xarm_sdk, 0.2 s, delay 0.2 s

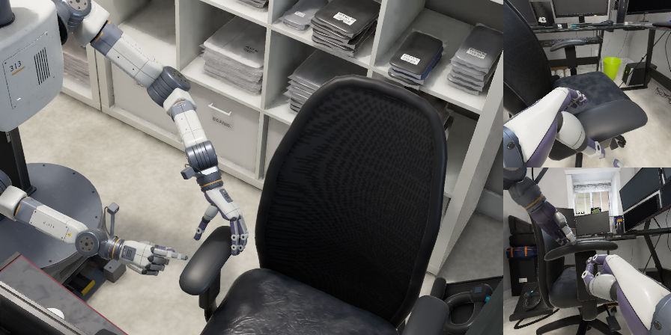R 600 -43 512, 66 59 -46, 72 -35 60, 0, tips 33 78 94, 29 110 121, 6 40 64, -10 37 59, -22 37 54. L 714 -11 624, 11 -56 -82, -99 -9 -7, 94, tips 15 9 124, 21 -100 125, 4 -102 125, -12 -102 122, -28 -102 104. Camera 1382 -1069 2181, -34 61 -71, 85 53 5
right.set_servo_cartesian([600.0, -43.0, 511.9, 127.6, -41.0, 104.8])
right.set_gripper_position(0)
right.move_thumb(32.8, 78.0, 94.3)
right.move_index(29.0, 110.1, 121.4)
right.move_middle(5.6, 40.3, 63.6)
right.move_ring(-9.9, 37.4, 58.7)
right.move_little(-21.9, 37.3, 54.2)
left.set_servo_cartesian([713.6, -10.9, 623.6, -175.1, -34.6, -87.5])
left.set_gripper_position(835)
left.move_thumb(15.2, 8.5, 123.9)
left.move_index(21.0, -99.9, 125.3)
left.move_middle(4.0, -101.7, 125.3)
left.move_ring(-12.5, -102.1, 121.6)
left.move_little(-28.2, -101.9, 103.7)

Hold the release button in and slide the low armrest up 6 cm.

right.set_servo_cartesian([622.7, -39.3, 513.3, 127.6, -40.9, 104.8])
right.move_thumb(32.7, 78.6, 94.5)
right.move_index(28.8, 110.7, 121.0)
right.move_middle(5.6, 40.3, 63.5)
right.move_ring(-10.0, 37.4, 59.3)
right.move_little(-21.4, 37.4, 54.8)
left.set_servo_cartesian([714.0, -9.8, 594.9, -174.9, -34.6, -87.5])
left.set_gripper_position(690)
left.move_thumb(15.3, -1.0, 124.5)
left.move_index(21.0, -91.1, 125.5)
left.move_middle(4.1, -93.8, 125.2)
left.move_ring(-12.4, -94.0, 121.6)
left.move_little(-28.2, -97.9, 105.7)
